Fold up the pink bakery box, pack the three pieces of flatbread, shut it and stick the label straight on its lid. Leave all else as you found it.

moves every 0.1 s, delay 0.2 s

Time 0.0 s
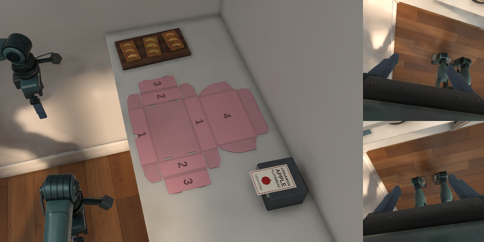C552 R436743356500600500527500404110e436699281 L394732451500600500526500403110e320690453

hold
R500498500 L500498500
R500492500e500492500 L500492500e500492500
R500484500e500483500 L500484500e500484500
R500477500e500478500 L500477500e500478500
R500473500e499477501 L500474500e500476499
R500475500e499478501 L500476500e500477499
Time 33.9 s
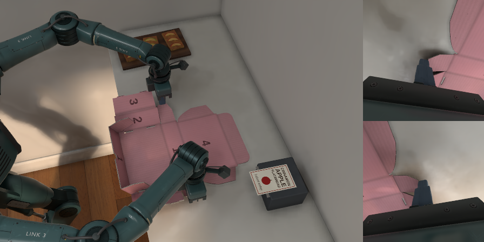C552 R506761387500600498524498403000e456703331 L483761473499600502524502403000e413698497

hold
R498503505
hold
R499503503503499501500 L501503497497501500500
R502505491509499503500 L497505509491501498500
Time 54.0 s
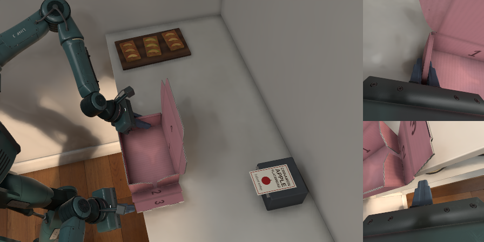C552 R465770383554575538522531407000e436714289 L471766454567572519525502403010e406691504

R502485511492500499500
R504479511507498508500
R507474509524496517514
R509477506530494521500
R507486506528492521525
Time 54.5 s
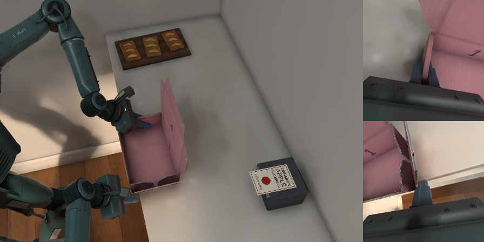C552 R466762388548579539522532408000e437710289 L471766454567572519527501404010e406691504

R508490505522491519500
R509490504518490517519e493504495
R510489509512491513500e502508503
R509492514506492509513e512504512
R509496518498495504500e519500519 L500517500504501498500
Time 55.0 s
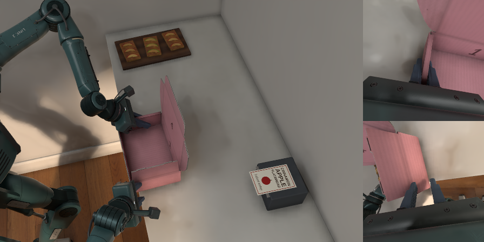C552 R470755389514566574515572432039e430709282 L471766454567572518526500404010e406691504

R509498521491498500506
R509502522485501496500
R509506518481502493503
R510508515479503491500
R510511512478504490500
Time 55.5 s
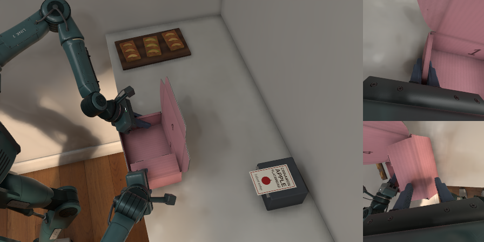C552 R474753397510575566518564425054e441706293 L471766454566572520527502404009e407691503

R511512509479505488500
R512514505481505487500
R512515502484504487500
R512515498487503487496
R511513496490502488500
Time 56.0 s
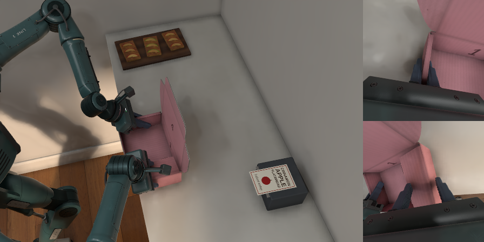C552 R479757402530589535522529407054e451701310 L471766454566572520527502404009e407691503

R511512495492502489485
R511509495491502487500
R510506497490501485484
R509503498492501485500e504498513
R509501496496501486483e502497506
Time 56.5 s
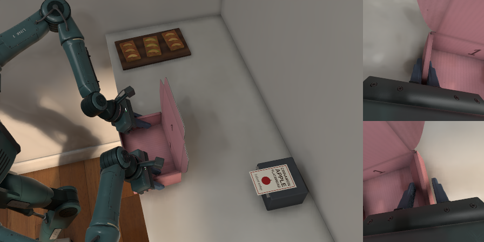C552 R484762400551584518523507403034e453702317 L471766454566572520526502404009e407691503

R511501492498501488500e500499500
R512501489498501490490e499501497
R512501489496502493490e500502499 Le504509497
R511500490495503495491
R510500491496503496491
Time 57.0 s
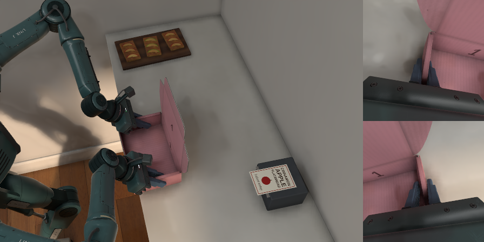C552 R485761400567573517526499403017e454701318 L471766454566572520527502404009e407691503

R508501493497503497494
R509501493498503498494 L498517504
R509501493498504499495
hold
R509501493497504498500
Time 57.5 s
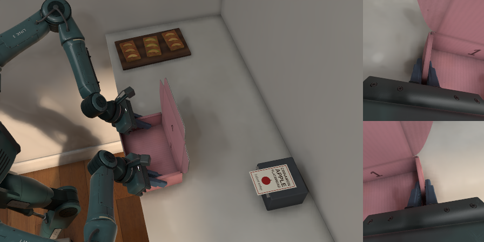C552 R486761399569571516527496404010e454701318 L472766453566572520527502404009e407690502

hold
hold
R508506493498504498509
R507510493
R506513494499502499509
R505516494499501501500
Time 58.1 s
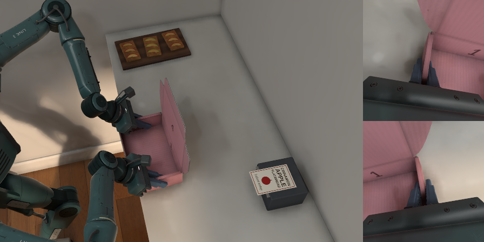C552 R486761399570570516526496404012e454702318 L472766453566572520527502404009e407690502

R504518494499501502509
R502518494499500502500
R501518494499500502500
R501520494499500501500
R501519494
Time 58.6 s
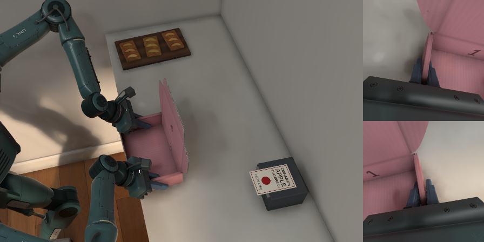C552 R486765399570570517526498404013e454704317 L472766453566572520527502404009e408690502

R502518494500500499500
hold
R502517494500500498509
hold
hold
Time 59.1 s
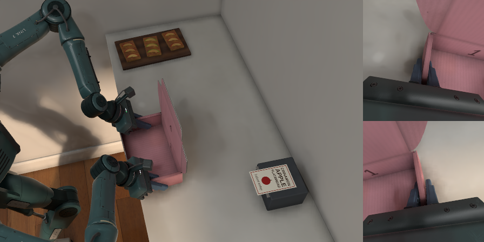C552 R486766399568572517526498404012e454704317 L472766453566572520527502404009e408690502

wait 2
R502507498501500498507 L499506502501502497507
R502498500502500498500 L500497501500502497500
R502496500 L501496501
R502497500501501498507 L501497501
R501500499500501500507
hold
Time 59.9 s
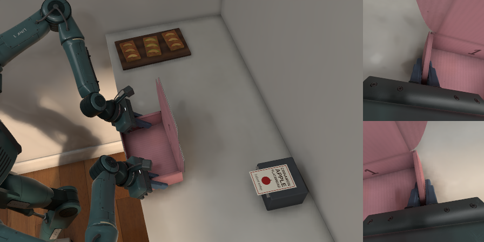C552 R486764399569570519527500404010e453704316 L472765454569570519526501403010e407690503

L499501500
hold
R501501499500501500507
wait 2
B501500500
B510501496
B525504491
B539506486
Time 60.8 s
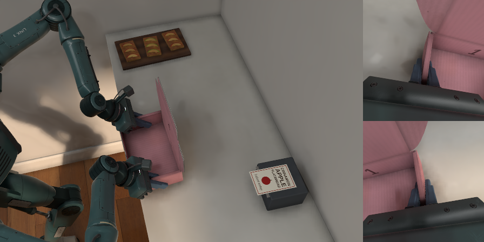C552 R487764399569569519527500404010e454704316 L473764453569570519526501403010e408690503

B546508484
B542507485
B530505489
hold
hold
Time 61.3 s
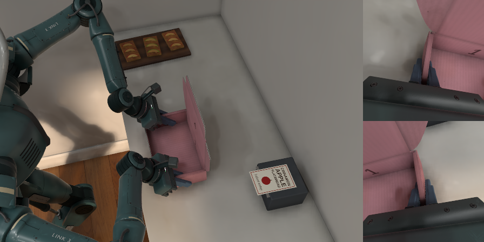C552 R507764401569570516522500402010e469704319 L496765456569571515521501402010e433690509

hold
R501501499
hold
hold
R502500500500500500500 L502500500500500500500
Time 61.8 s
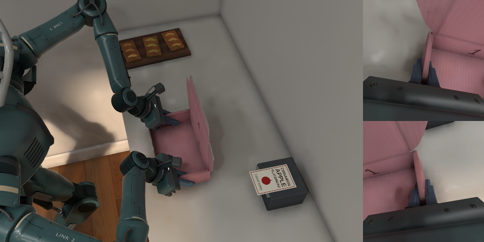C552 R507764400570570516522500402010e469704319 L495765455569570515521501402010e433690509

R512503502 L512503501
R521505503500500500514 L521504502500501500514
R517504503 L516503501
R506498501 L505498500
R492481498499500503500 L492479498499500503500
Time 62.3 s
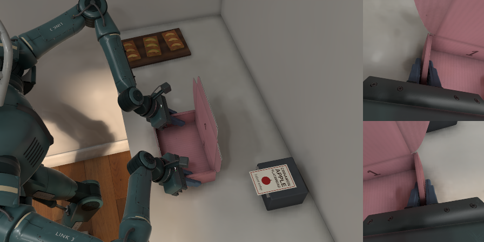C552 R513765401570570516522500403020e469704320 L501765456569571515520501402023e434690507

R483462494499501507510 L482459500498498506540
R480455486500505510500 L474458511497491508540
R483459477502510513500 L471471527496482508540
R488466468505516515500 L472485541495475506539
R490472461507521516500 L472493549495470505500e476495519
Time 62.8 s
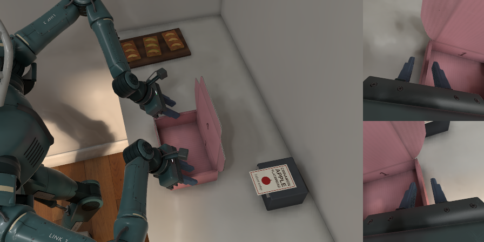C552 R506750397562577513517502402034e468696316 L493751459561577518528500404046e429682511

R491474457507524517500 L472498553495468505500e475497519
R492474456507525518500 L473498553495468505500
R493474456508525518500 L472498553495469505500
R492475456508525517500 L472498553495469505500
R492475456507524517500 L473498553495468505500
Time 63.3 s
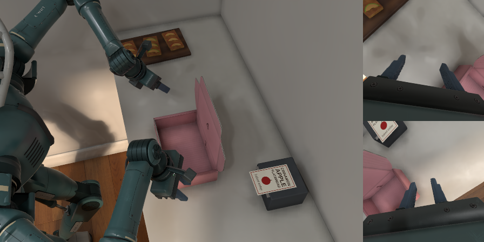C552 R501733373536593503470514406034e458688300 L477747488535585539578497437080e413680523

R493476459507523516500e482494481 L473498553496468505500
R496485475504515510500 L473500552496469504500
R498495491501505504500 L473503552495470503500
L473507553494471501500e470510511
R501500501500500500500 L473510552495472500500
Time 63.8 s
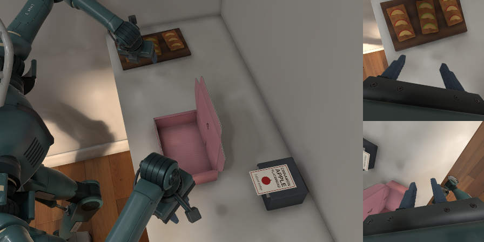C552 R498724357517598504440513421034e451686292 L464747513507590543599500484080e401683530

L473512551495473500500
L475512546495475500500
R500501500 L485507529497484499500
L495502510
hold
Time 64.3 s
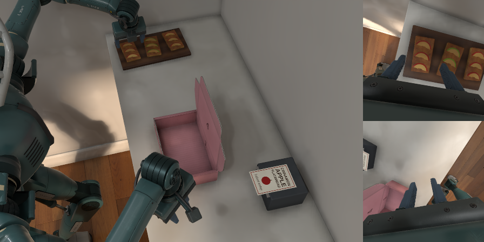C552 R499724357517599504440513421034e451686292 L451752539487594532594502533080e385690535

hold
hold
L500500500
L499500500
R499499500
hold
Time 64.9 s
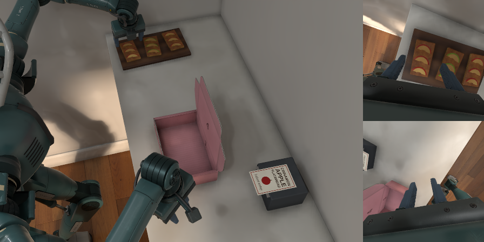C552 R499724357517599504440513421034e451686292 L451752540487594532594501534080e384690535

L500499499
hold
L500500500
L500507501500500501497
L500518502500499501500
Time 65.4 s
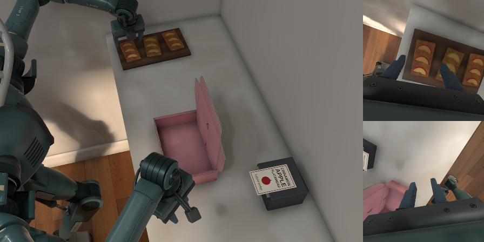C552 R498724357517599504440513421034e451686292 L450752540488594532594501534080e384690535

L500524502
L500525502
L500520501
L500514500
L500508500
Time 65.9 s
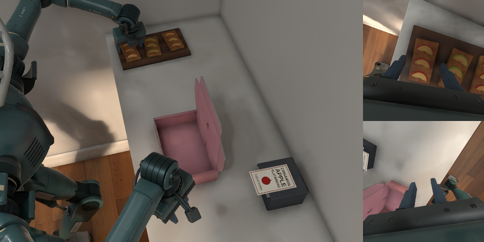C552 R498724357517599504440513421034e451686292 L450763541486594532594502535077e386692535

L500503500
hold
L500500500500500500497
L500500500500500500496
hold
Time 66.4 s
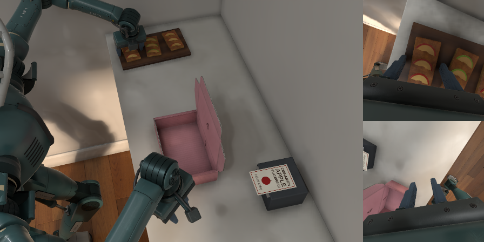C552 R498724357517599504440513421034e451686292 L450765541486594532594502535075e386693535

L500500500500500500497
hold
L500500500500500500497
hold
L500500500500500500497
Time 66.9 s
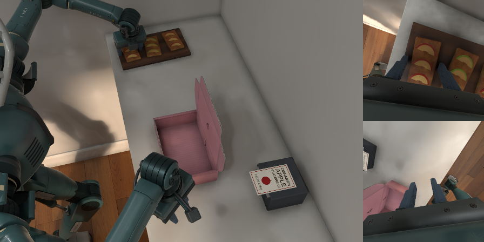C552 R498724357517599504440513421034e451686292 L450765541486594532594502535067e386693535

hold
L500500500500500500497
hold
L500500500500500500497
hold
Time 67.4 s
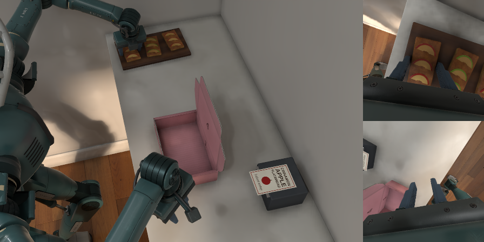C552 R498724357517599504440513421034e451686292 L450765541486594532594502535061e386693535

L500500500500500500497
hold
L500500500500500500497
hold
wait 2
L500500500500500500497
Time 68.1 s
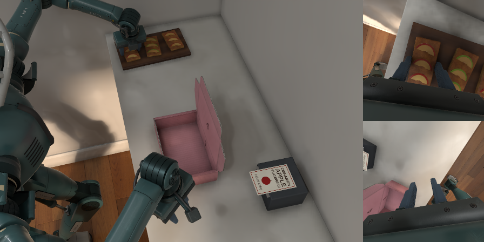C552 R498724357517599504440513421034e451686292 L450765541486594532594502535054e386693535

L500500500500500500496
L500500500500500500508
hold
L500500500500500500508
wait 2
L502481497500503500500
L505462491500508500500
L511454479500519500500
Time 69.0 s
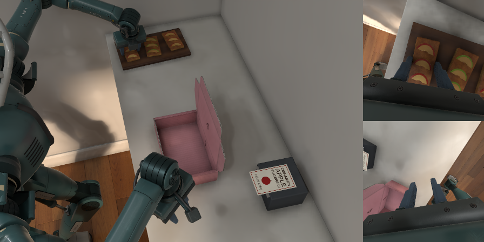C552 R498724357517599504440513421034e451686292 L451762540487594532594502533051e386693535

L518458468500528500500
L524473458500533500500
L528488451500534500500
L530498448500534500500
L530501447500534500500
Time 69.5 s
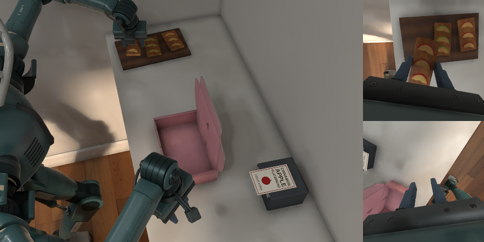C552 R498724357517599504440513421034e451686292 L459745525502594534600502491051e387688535

L530502446500534500500e530490489
L530502446499533500500e531490487
L531501446499533500500e532491485
L530502446500533500500
L529502446500531499500
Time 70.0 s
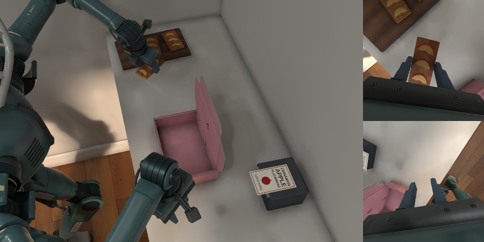C552 R498724357517599504440513421034e451686292 L476746494522594525571502430051e406683527

L528501446499528499500
L524501445499519500500
L520501443500510500500e539495467
L519501442500506500500e538495463
L519500441500505499500e536496459
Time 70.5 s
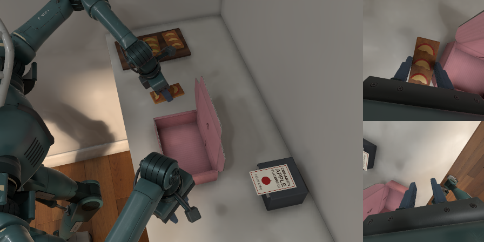C552 R498724357517599504440513421034e451686292 L489747464530594514537502407051e425681514

L518501442500505499500e533499457
L518500442500505500500e530501455
L518501441499506500500e527503453
L518502443499506499500
L517507446500505499500
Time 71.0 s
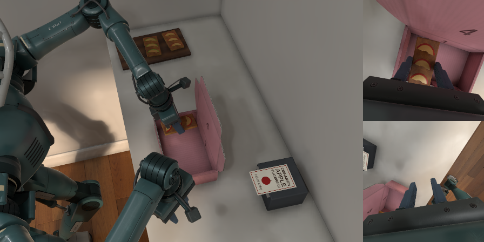C552 R498723357517599504440513421034e451686292 L498747436531594511529502404051e440680495

L515514452500504500500
L510528470500503500500
L505538488
L502536495
L502528494
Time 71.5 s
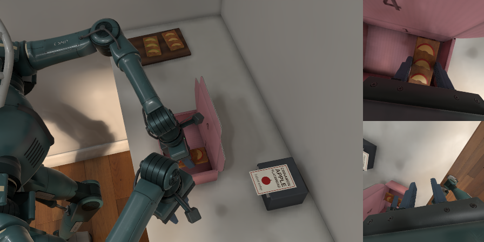C552 R498724357517599504440513421034e451687292 L505758413532594509521502402051e450689471

L501518495
L501511498500500499510
L500505500500500499507
hold
hold
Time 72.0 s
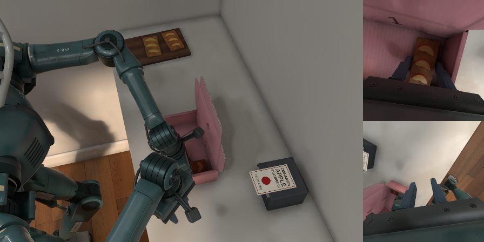C552 R498724357517599504440513421034e451686292 L505767411533594508521501402059e451694468

L500496501
L500479501
L499461502
L498451503
L496453507500499501500
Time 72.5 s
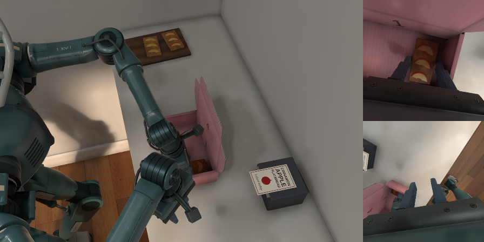C552 R498724357517599504440513421034e451687292 L505759411533594508521501402058e450689470

L492467525500494501500
L486483545500490500500
L483494556500487500500
L483498558500487500500
L483500558500487500500
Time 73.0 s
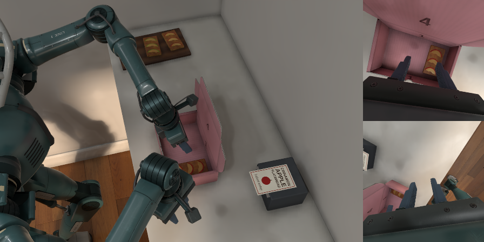C552 R498724357517599504440513421034e451687292 L500744427532594512533501406058e444680485

L482500558500487501500e475494541
L482500558500486501500
L482499558500486500500
L482500558500487500500
L483500559500486501520
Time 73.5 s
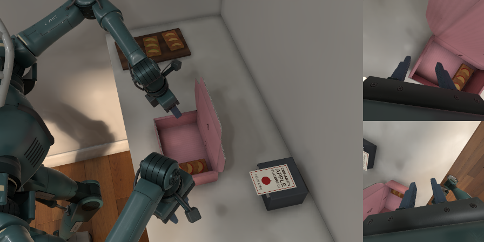C552 R498724357517599504440513421034e451687292 L491744458528594519555501417058e431678507

L484500558500483501500
L485501559501480500500e470502524
L486502558501477500500
L487501559500475500500
L487501559500475500500
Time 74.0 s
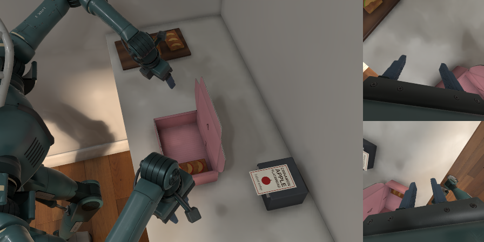C552 R498723357517599504440513421034e451686292 L483744489520594528580501439078e415680522

L488501559500475500500
L488501559500475500500
L487502559501475501500e483503508
L487503559501475501500e487503506
L487505559500475500500e490505505
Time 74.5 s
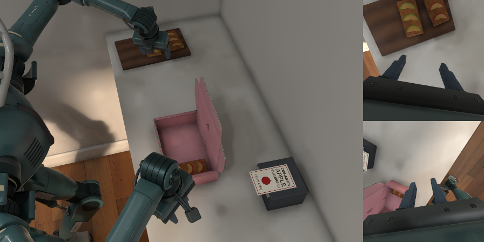C552 R498724357517599504440513421034e451686292 L476745521505594534598501481078e404684529

L488515555500476500500
L489523549501479500500
L494517530501488500500
L498506511
hold
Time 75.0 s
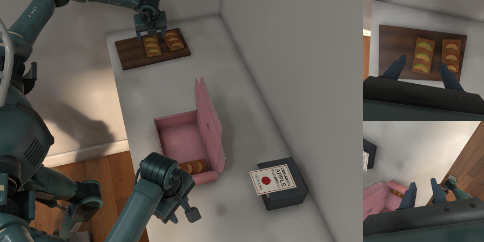C552 R498724357517599504440513421034e451686292 L471752547492594533598502520078e401688531

hold
hold
hold
Re500496499 L501512499500500500497e503498499
L502523499
L501527499
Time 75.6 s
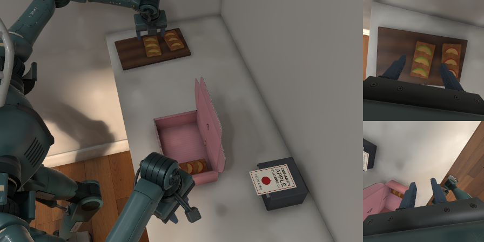C552 R498724357517599504440513421034e451686292 L471752547492594534598501520078e402688531

L500524499
L500516500
L500510500
L500505500
L501502500
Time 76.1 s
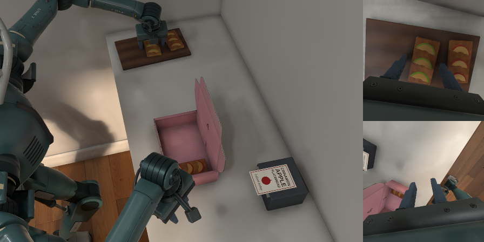C552 R498724357517599504440513421034e450685292 L471764547492594534598502520075e404691530

hold
L500500500500500500497
L500500500500500500496
hold
L500499500500500500497
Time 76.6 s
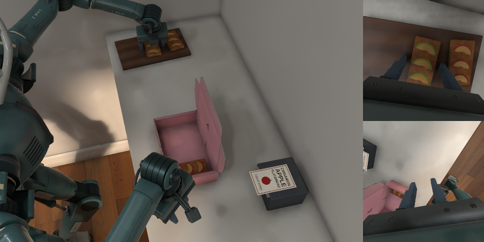C552 R498724357517599504440513421034e450685292 L472765547492594534598501520071e404691530

hold
L500500500500500500497
hold
L500500500500500500497
hold
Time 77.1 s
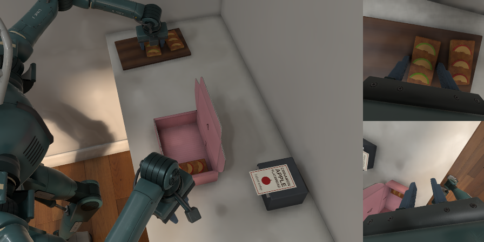C552 R498724357517599504440513421034e450685292 L472765547492594534598501520065e404691530

L500500500500500500497
hold
L500500500500500500497
hold
L500500500500500500497
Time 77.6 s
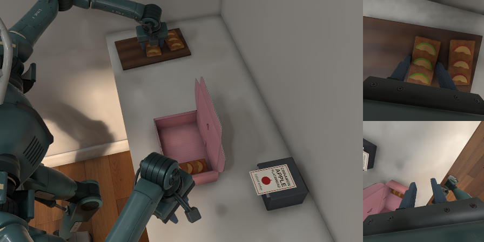C552 R498724357517599504440513421034e450685292 L472765547492594534598501520056e404691530

hold
hold
hold
L500500500500500500497
L500500500500500500496
L500500500500500500508
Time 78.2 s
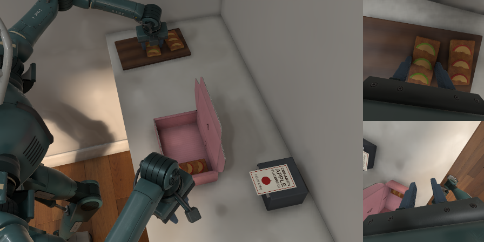C552 R498724357517599504440513421034e450685292 L472765547492594534598501520053e404691530

hold
L500500500500500500508
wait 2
L500481496500503500500
L501463491500507500500
L505454478500516500500
L507459465500525500500
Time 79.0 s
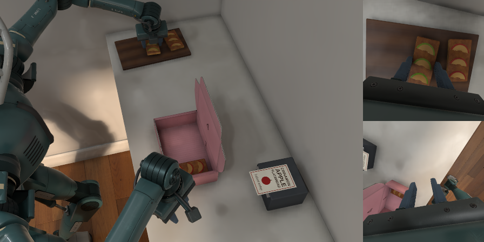C552 R498724357517599504440513421034e451685292 L472757545494594534599501515051e402689531

L510472454500530500500
L511487446500531500500
L512497442500531501500e510492495
L513500441500531500500e512491494
L513501441499530500500
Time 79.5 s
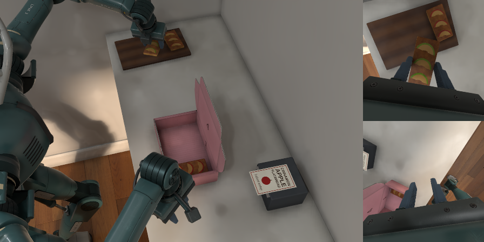C552 R498724357517599504440513421034e450685292 L477745521511594533593501464051e401684530

L512502442499529500500
L512503442500530500500
L513502441500530500500
L514501442500528500500
L514501442499526500500e528494481
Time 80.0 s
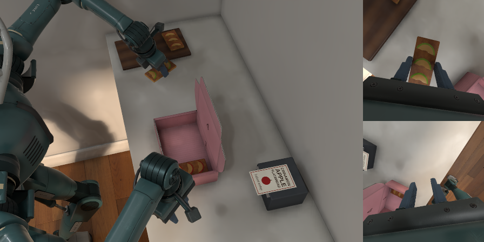C552 R498724357517599504440513421034e450685292 L483746489527594521559501420051e411682525

L517502443499519500500
L519501444500512500500
L521501444500509500500
L521503445500508500500
L519508449500508499500
